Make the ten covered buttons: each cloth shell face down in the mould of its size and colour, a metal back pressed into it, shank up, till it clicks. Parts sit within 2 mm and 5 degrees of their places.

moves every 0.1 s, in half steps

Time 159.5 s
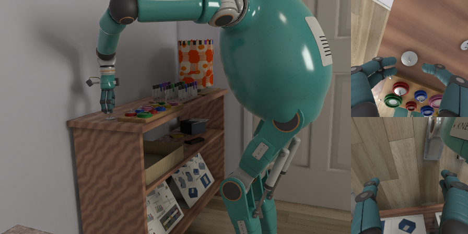C512 R597687656500600500447500415126t500425646i512574647m488574647e618558648 L435566581500600500501500600048t500533630i512468631m488468631e464476521

L499500498
L499504498t500498500i500503500m500503500
L500520500t500499500i500502500m500501500
L500536500t500498500i500503500m500503500
L499534498
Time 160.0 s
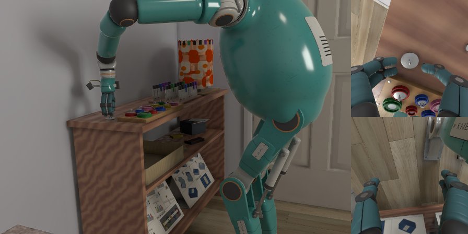C512 R597687656500600500447500415126t500425646i512574647m488574647e618558648 L435570581500600499501501600045t500531630i512470631m488470631e464478522

L500522500i500501500m500501500
L500510500
hold
hold
L500500500t500495500i500504500m500504500
Lt500494500i500505500m500505500
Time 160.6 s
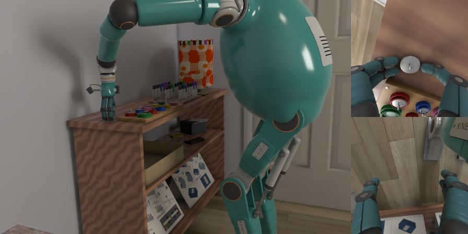C512 R597687656500600500447500415126t500425646i512574647m488574647e618558648 L435573581500600500501500600042t500530630i512471631m488471631e464479522

Li500505500m500505500
Li500505500m500505500
Lt500498500i500505500m500505500
Lt500502499i500501499m500501499
Lt500500499i500502499m500502499
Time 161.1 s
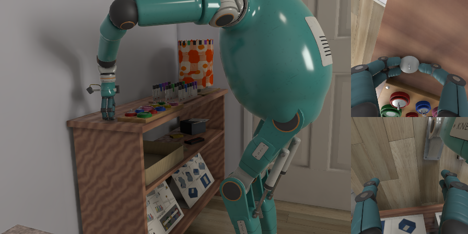C512 R597687656500600500447500415126t500425646i512574647m488574647e618558648 L435573581500600500501500600033t500526630i512477631m488477631e464479522

Lt500497497i500503498m500503498
hold
L500492500t500494498i500505499m500505499
L504482498499502498500
L516466496500504500500m500505498
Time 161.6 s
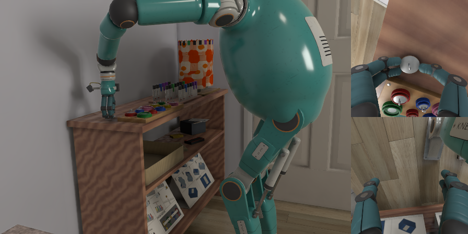C512 R597687656500600500447500415126t500425646i512574647m488574647e618558648 L436570581500600499502501600032t500526630i512477631m488477631e464478522

L531456491500506500500i500505498
L556456482500510500500
L579464475499514498500
L593474470499516498500
L593482470502516499500
